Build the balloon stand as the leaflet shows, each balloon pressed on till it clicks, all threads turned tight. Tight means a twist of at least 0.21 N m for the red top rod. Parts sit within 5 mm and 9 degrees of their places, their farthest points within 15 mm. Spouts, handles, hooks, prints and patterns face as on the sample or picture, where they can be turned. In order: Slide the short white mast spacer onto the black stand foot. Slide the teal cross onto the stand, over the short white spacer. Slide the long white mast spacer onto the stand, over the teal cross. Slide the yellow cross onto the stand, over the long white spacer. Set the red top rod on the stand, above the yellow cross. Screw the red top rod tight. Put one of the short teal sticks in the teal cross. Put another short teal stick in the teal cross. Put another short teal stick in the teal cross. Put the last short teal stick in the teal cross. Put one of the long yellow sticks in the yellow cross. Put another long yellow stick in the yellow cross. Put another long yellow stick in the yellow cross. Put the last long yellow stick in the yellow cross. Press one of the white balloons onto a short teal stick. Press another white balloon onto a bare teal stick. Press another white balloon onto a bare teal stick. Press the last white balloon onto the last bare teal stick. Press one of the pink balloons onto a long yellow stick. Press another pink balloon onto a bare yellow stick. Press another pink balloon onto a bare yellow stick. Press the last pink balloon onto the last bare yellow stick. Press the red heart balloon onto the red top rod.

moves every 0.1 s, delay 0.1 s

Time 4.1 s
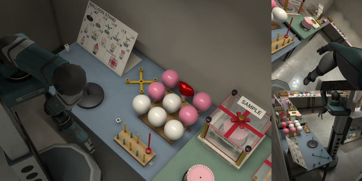C555 R436829412500600500577500436096t515488623i521606624m504606625e444698401

hold
B500500502
B500500506
B500500513
B500500521
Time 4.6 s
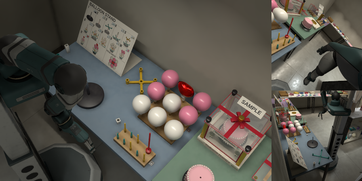C555 R437829413500600500578500437096t515488623i521606624m504606625e445698402

B500500528
B500500533
B500500539
B500500545
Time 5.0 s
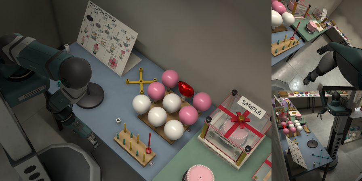C555 R440829420500600500584500445096t515488623i521606624m504606625e449698410

R500500501 B500500551
B500500556
B500500561
B500500566
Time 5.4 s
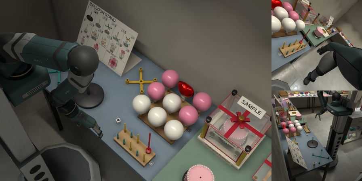C555 R443829433500600501591500460096t515488623i521606624m504606625e454699424

B500500570
B500500573
B500500577
B500500580
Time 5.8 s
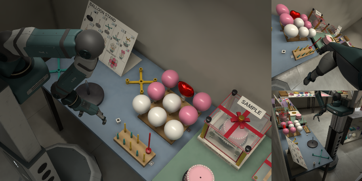C555 R444829449500600501598500480096t515488623i521606624m504606625e456699443

B500500581
B500500583
B500500585
B500500586
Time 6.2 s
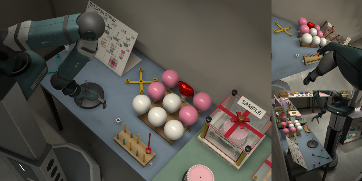C555 R441829468500600501600500505096t515488623i521606624m504606625e454699465

R500500501 B500500586
B500500585
B500500584
B500500583
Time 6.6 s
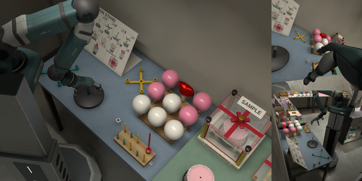C555 R433829486500600501595500530096t515488623i521606624m504606625e447699486

B500500582
B500500579
B500500575
B500500572
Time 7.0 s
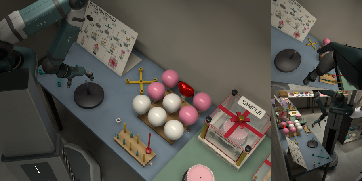C555 R421829500500600501585500552096t515488623i521606624m504606625e435699504

B500500569
R500500500 B500500564
B500500559
B500500554
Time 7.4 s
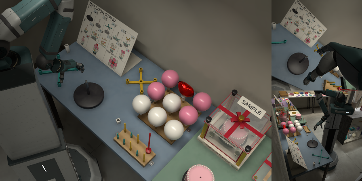C555 R410829509500600500574500568096t515488623i521606624m504606625e422699516

B500500549
B500500543
R500500500 B500500536
B500500530
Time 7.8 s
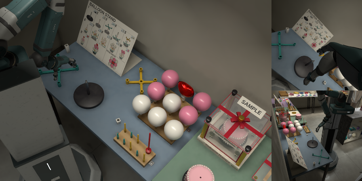C555 R401829514500600500564500577096t515488623i521606624m504606625e413699522

B500500524
B500500518
R501500500 B500500511
hold
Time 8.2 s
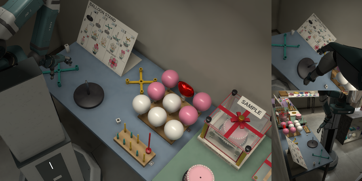C555 R397829516500600500560500580096t515488623i521606624m504606625e408699525

B495500501
B486500501
B475500502
R501499497 B465500502
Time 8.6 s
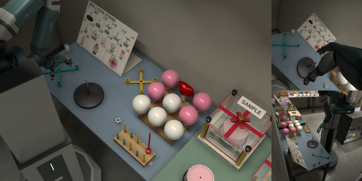C555 R400829512500600500559500581096t515488623i521606624m504606625e411698520

B456500503
B448500504
B442500505
B437500505
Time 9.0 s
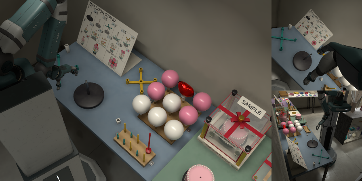C555 R411829494500600500559500581096t515488623i521606624m504606625e422698502

B434500505
B431500506
B431499506
B433499506
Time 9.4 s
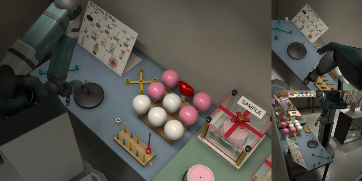C555 R426829470500600500557500582096t515488623i521606624m504606625e436698479

B436500504
B440500502
B446500504
B454500504
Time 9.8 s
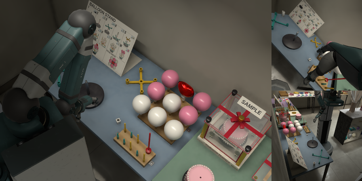C555 R440829448500600500556500583096t515488623i521606624m504606625e450698457

B463500503
B472500502
B482500502
B492500500
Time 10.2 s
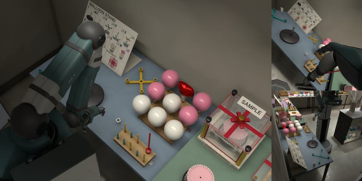C555 R446829438499600500556500583096t515488623i521606624m504606625e457698447

B499500491
B501500474
B500500455
B500500443
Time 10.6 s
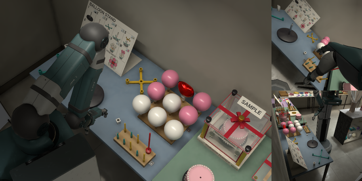C555 R451829436500600500561500579096t515488623i521606624m504606625e462698444

B500500439
R500500500 B500500442
B500500452
B500500468
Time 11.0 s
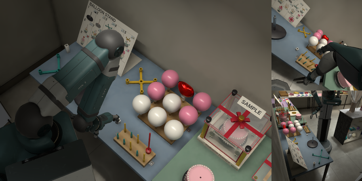C555 R463829430500600500574500568096t515488623i521606624m504606625e475698436

hold
R499500500
hold
hold
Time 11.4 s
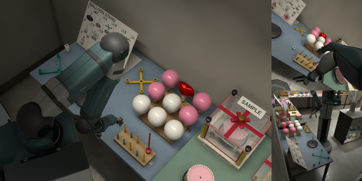C555 R464829429500600500575500566096t515488623i521606624m504606625e476699435

hold
hold
Rm500498500
Ri498500500m500481499
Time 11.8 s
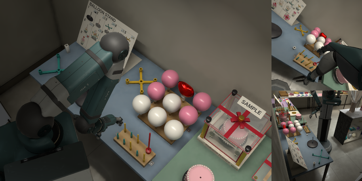C555 R464829429500600500575500566096t515488623i521606624m504606625e476699435

Ri496500500m500456485
Ri495500500m501445462
Rm502460457
Ri498500500m502483470
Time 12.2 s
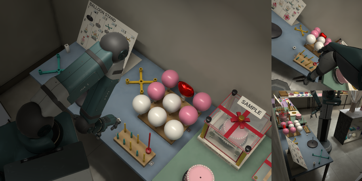C555 R464829429500600500575500566073t515488623i516604624m505547591e476699435

hold
Rm500499494
Rt500501500i500499500m500500495
R500499503500498499500t500512501i500489501
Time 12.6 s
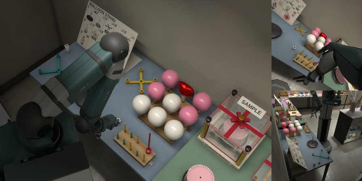C555 R464829429500600500575500566071t515488623i516605624m506543576e476699435

R500497507499494497500t500513501i500487501
R500494512499490494500t500514501i500485501
R500492516498486492500t500513500i500486500
R500491518498484491500t500513500i500487500
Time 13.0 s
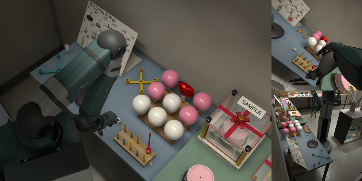C555 R464827433508600499565496576045t515505625i516586625m506544574e473696438

R500490519498484490500t500513500i500488500
R501490520498484490500t500511500i500495500
R500491520498485490500t500503500i500495500
R500491520498485490500t500502500
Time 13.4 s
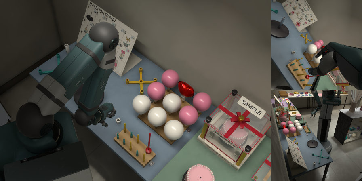C555 R465823442523597499544491589026t515518624i516576625m506544574e466692441

R500490519498485489500t500499500i499500500
R500490520499485488500t501512498i501489498m500500498
R500491520499485488500t500501500i500499500m500500499
R500491520498486488500t500513498i501488498m500500499
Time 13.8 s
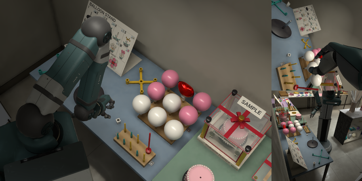C555 R466818450539592504521487597017t516524624i516569625m506543573e461689444

R500490521498486488500t499497501i499504501m500500501
R500490521499486487500
R500490520499487487500
R500491521499487487500
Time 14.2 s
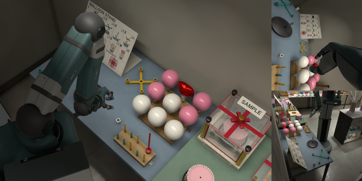C555 R467814459554583511498488599021t515522625i515572626m506543574e456686446

R501491521499487486500
R501490521499488486500
R501490521499488486500
R501490522500488485500
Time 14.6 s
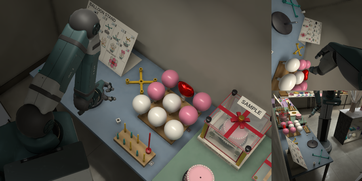C555 R468809469567571521478493597022t515521625i515573626m506543574e451685448

R501490522500489485500
R500492519499491487500
R500493516500493489500
R500495509500495493500
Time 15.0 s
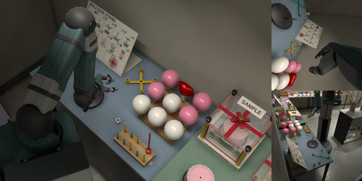C555 R469805477576557531463499593022t515521625i515573626m506543574e448685449

R500498504
hold
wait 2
R500501500
R500504499e500504500
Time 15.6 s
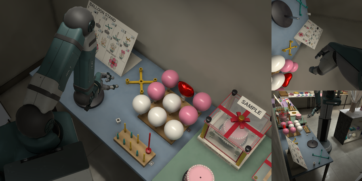C555 R469804479577555532462500592022t515521625i515573626m506543574e448685449

R500508500e500508500
R500512500e500512500
R500515500e500515500
R500518500e500519500
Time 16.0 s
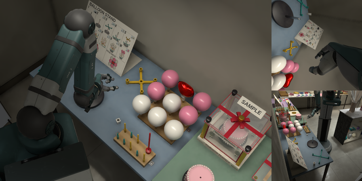C555 R469809478577555532462500592022t515521625i515573626m506543574e448690450

R500522500e501522501
R500525500e501526502
R500524500e501524501
R500522500e500522500
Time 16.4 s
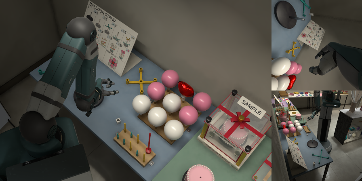C555 R469818479577555532462500592022t515521625i515573626m506543574e448700450

R500520499e500521500
R500520499e500521500
R500521500e500521500
R500521500e500521500
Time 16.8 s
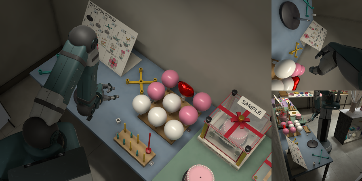C555 R469828478577555532462500592022t515521625i515573626m506543574e448709450

R500520500e500520500
R500519500e500519500
R500518500e500519500
R500517500e500517499
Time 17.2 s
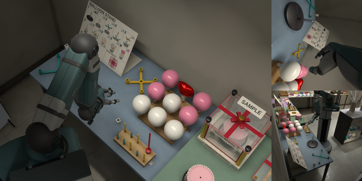C555 R469836478577555532462500592022t515521625i515573626m506543574e448718450

R500519500e500520500
R500519500e500519500
R500519500e500519500
R500518500e500519499
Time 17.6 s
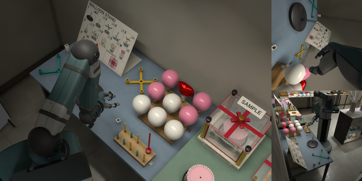C555 R469844479577555532462500592022t515521625i515573626m506543574e448726450

R500519500e500519499
R500521500e500521500
R500521500e500521500
R500521500e500521500
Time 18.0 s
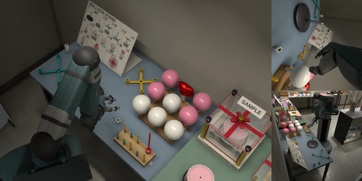C555 R469853478577555532462500592022t515521625i515573626m506543574e448735450

R500520499e500520500
R500519499e500519500
R500519500e500520500
R500519500e500519500
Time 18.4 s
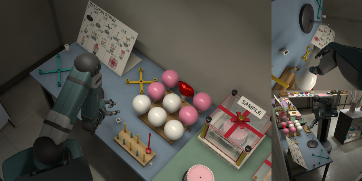C555 R469862478577555532462500592022t515521625i515573626m506543574e448743450

R500519500e500519500
R500519500e500519500
R500519500e500519500
R500519500e500520500
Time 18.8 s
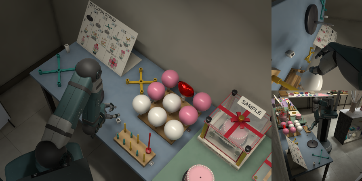C555 R469870478577555532462500592022t515521625i515573626m506543574e448752450

R500518500e500518499
R500519500e500520500
R500518500e500519500
R500518500e500518500
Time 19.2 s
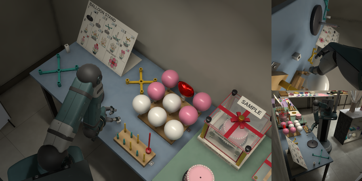C555 R469878478577555532462500592022t515521625i515573626m506543574e448760450

R500517500e500517499
R500515500e499515498
R500511500e499511497
R500507500e499507498
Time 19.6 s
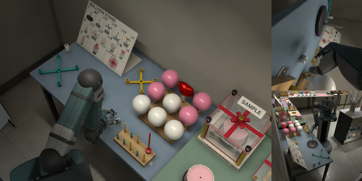C555 R469885478577555532462500592022t515521625i515573626m506543574e448766450

hold
hold
hold
hold
hold
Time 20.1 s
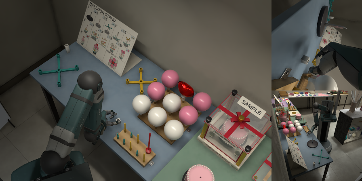C555 R469886478577555532462500592022t515521625i515573626m506543574e448766449

R501505500501500498500
R502510499502499496500
R502516499503499495500
R502519499502499495500
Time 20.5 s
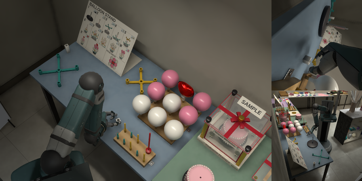C555 R470890478579551534461499592022t515521625i515573626m506543574e450773452

R501516500501499497500
R500512500
hold
R500502500
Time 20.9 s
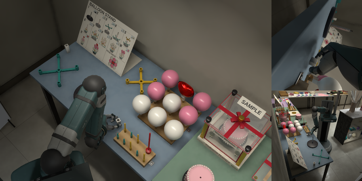C555 R470895478580548535460500592022t515521625i515573626m506543574e451780454

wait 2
Rt501507500i500494500
hold
Rt500507500i500494500
Rt500505500i500494500
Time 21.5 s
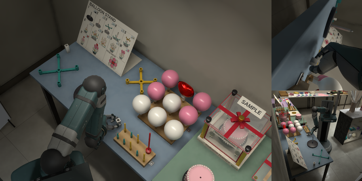C555 R470895478580548535460500592014t516527625i515568626m506543574e451780454

Rt500505500i500494500
Rt500505500i500494500
Rt500503499i500496499
Rm500500498
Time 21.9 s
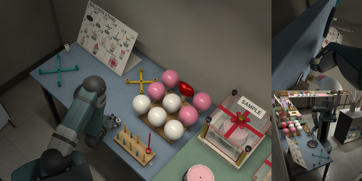C555 R470895478580548535460500592009t515530625i515564626m506543574e451780454

hold
Rm500500497
hold
hold
R500499501498502506500
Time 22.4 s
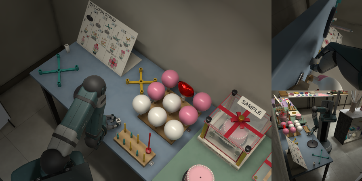C555 R470895478580548535460500592009t515529625i515563626m506544571e451780454

R499498502495504512500
R499497503494506515500
R499498503494507516500
R499498503494508516500
